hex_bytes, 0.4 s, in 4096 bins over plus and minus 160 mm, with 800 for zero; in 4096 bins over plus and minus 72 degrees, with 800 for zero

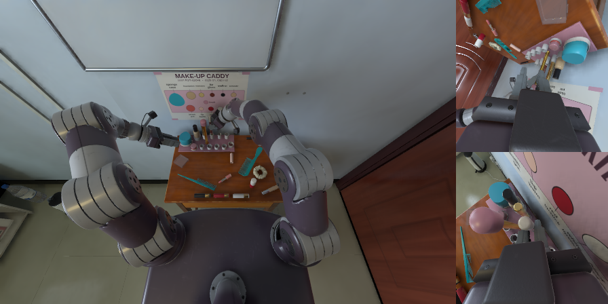R -84 665 589, -55 80 25, 43 1 91, 14. L -238 615 450, 71 67 21, -46 21 86, 23. Base. Head 0 57. Camera 1545, 0 84 54, 100 0 0

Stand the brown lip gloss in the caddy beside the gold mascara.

7BC802852800800800FEF800800800800800800C1F800800800800800
